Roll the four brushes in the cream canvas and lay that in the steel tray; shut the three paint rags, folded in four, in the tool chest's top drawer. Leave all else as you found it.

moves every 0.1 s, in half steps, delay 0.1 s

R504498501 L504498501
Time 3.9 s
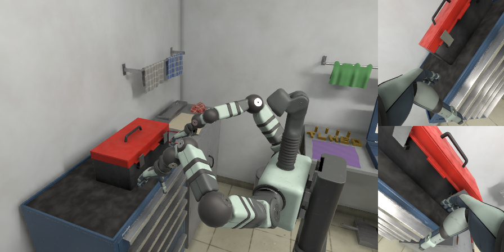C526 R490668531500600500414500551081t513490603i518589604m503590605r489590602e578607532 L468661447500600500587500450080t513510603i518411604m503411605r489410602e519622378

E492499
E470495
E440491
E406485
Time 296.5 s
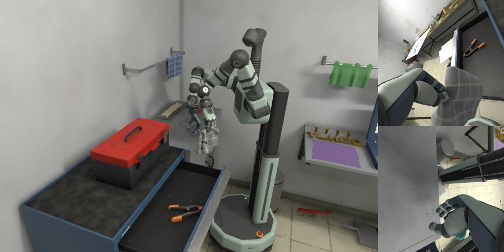C526 R505689626451582471585553506024t512521604i517558605m503558605r489558602e517612692 L525651551500600500464500593000t512470605i514456606m503458605r490462602e561560559

L487514462506518499500
L481516453507522501500
L479518448508526503500
L479518448508526503500
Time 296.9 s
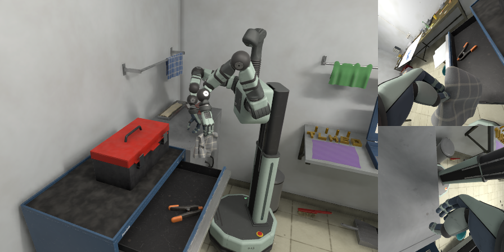C526 R505689625451582471585553506024t512521604i517558605m503558605r489558602e517612692 L522654543500600505477495597000t512470605i514456606m503458605r490462602e562561553

L479518448507526501500
L478518450507526501500
L479518451506526502500
L480520451506526502500
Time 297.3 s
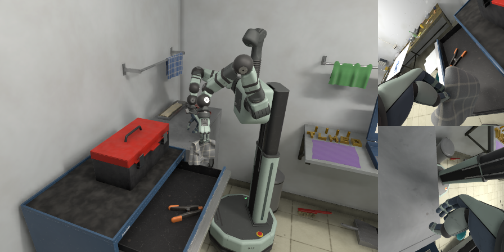C526 R505689625451582471585553506024t512521604i517558605m503558605r489558602e517612692 L516659531501599511499489599000t512469605i514456606m503458605r490462602e563564541

L478524453506524502500
L480528457506522502500
L481534460504518501500
L483538464503518500500
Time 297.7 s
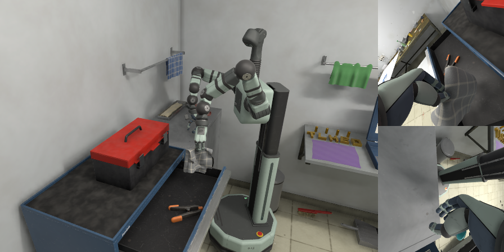C526 R505689625451582471585553506024t512521604i517558605m503558605r489558602e517612692 L511665521502599515515485598000t512469605i514456606m503458605r490462602e563568533

L481540465502518501500
L481540465502516501500
L481540465503516500500
L483538467503516500500
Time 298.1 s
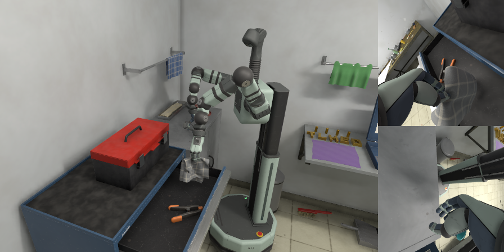C526 R505689625451582471585553506024t512521604i517558605m503558605r489558602e517612692 L508673514504599516526483595000t512469605i514456606m503458605r490462602e561573528

L486532472500514500500
L492522481500510500500
L496510492
L500500500
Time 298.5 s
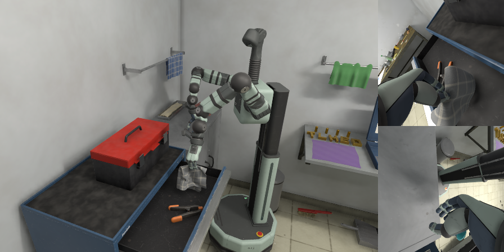C526 R505689625451582471585553506024t512521604i517558605m503558605r489558602e517612692 L505680508507598517534482592000t513469605i514456606m503458605r490462602e558578524

L503496502499500502500
hold
hold
hold
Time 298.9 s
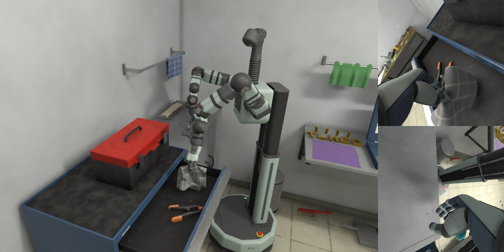C526 R505689625451582471585553506024t512521604i517558605m503558605r489558602e517612692 L505680508506598516534483592000t513469605i514456606m503459605r490462602e558579523

hold
L502498504
L501498506
hold
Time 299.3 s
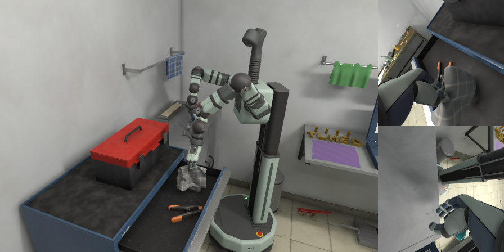C526 R505689625451582471585553506024t512521604i517558605m503558605r489558602e517612692 L504680508506598516534483592000t513469605i514456606m503459605r490462602e558579523

hold
hold
hold
hold
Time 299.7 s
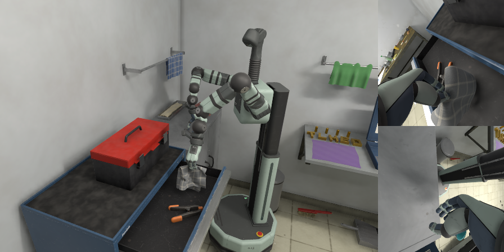C526 R505689625451582471585553506024t512521604i517558605m503558605r489558602e517612692 L504680508506598516534483592000t513469605i514456606m503459605r490462602e558579524

hold
hold
hold
hold
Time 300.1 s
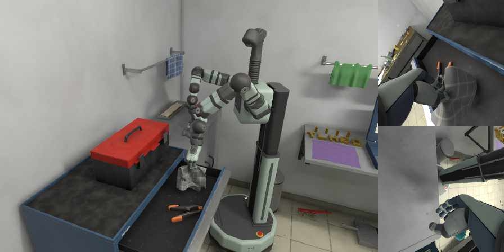C526 R505689625451582471585553506024t512521604i517558605m503558605r489558602e517612692 L504680508506598516534483592000t513469605i514456606m503459605r490462602e558579524

hold
hold
hold
hold
hold
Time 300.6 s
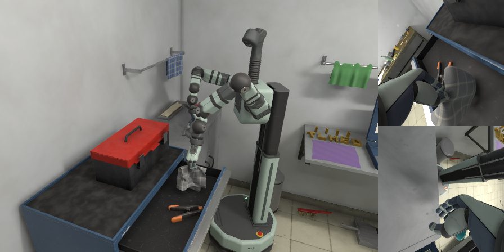C526 R505689625451582471585553506024t512521604i517558605m503558605r489558602e517612692 L504680508506598516534483592000t513469605i514456606m503459605r490462602e558579524

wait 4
L501496496497500500500
L497496488493500502500
L493496479489500504500
L493498477488500506500
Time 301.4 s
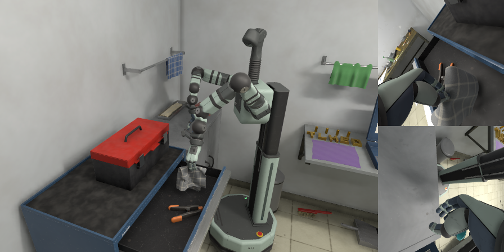C526 R505689625451582471585553506024t512521604i517558605m503558605r489558602e517612692 L504680506505599513534486593000t513469605i514456606m503459605r490462602e558579524

L495502486489500504500
L502506501491500505500
L508510516492500504500e486508505
L512512527493500502500
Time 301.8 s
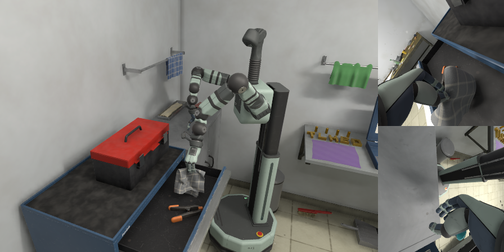C526 R505689625451582471585553506024t512521604i517558605m503558605r489558602e517612692 L503681504502600505535494594000t513469605i514456606m503459605r490462602e556579525

L514514531493500502500
L513516533
L514518531496500502500
L514520528
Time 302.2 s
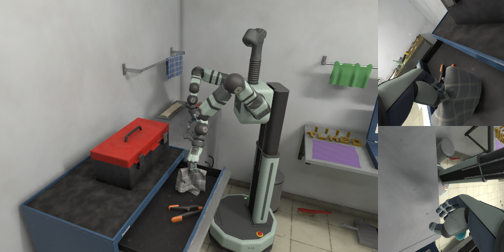C526 R505689625451582471585553506024t512521604i517558605m503558605r489558602e517612692 L505685510500600502535498594000t513469605i514456606m503459605r490462602e552581527

L514522528501500498500
L512524527504500498500
L512526527
L514528528504500498500
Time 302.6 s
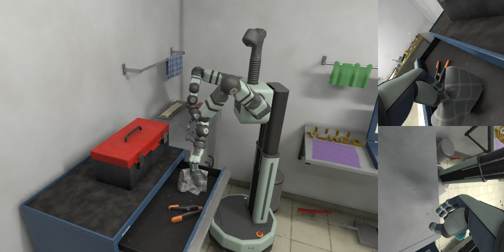C526 R505689625451582471585553506024t512521604i517558605m503558605r489558602e517612692 L507690515501600502535498594000t513469605i514456606m503459605r490462602e548583530

L512526527506500499500
L512526527
L512526527503500500500
L512526527504500498500
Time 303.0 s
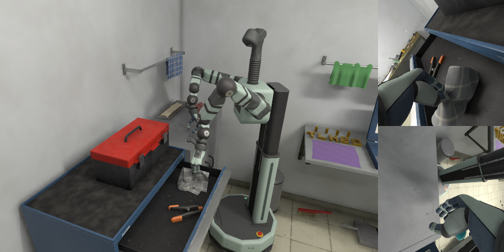C526 R505689625451582471585553506024t512521604i517558605m503558605r489558602e517612692 L510697522502600505535494594000t513469605i514456606m503459605r490462602e543587532

L512526527504500498500
L512526527504500498500
L512526527
L512524524503500500500
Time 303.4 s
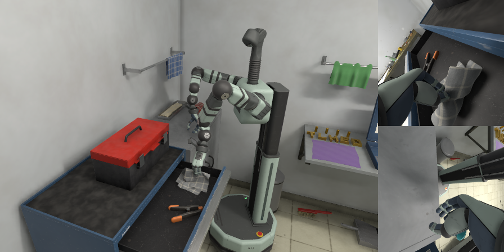C526 R505689625451582471585553506024t512521604i517558605m503558605r489558602e517612692 L511702527503600508535491593000t513469605i514456606m503459605r490462602e540590533

L510522523504500498500
L510520520504500498500
L509518517504500498500
L508516516506500499500
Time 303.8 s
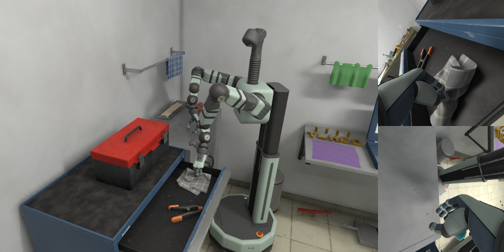C526 R505689625451582471585553506024t512521604i517558605m503558605r489558602e517612692 L513707532504599511535489593000t513469605i514456606m503459605r490462602e536594536

L509516515506500499500
L507516513
L507514513504500498500
L506514515504500498500
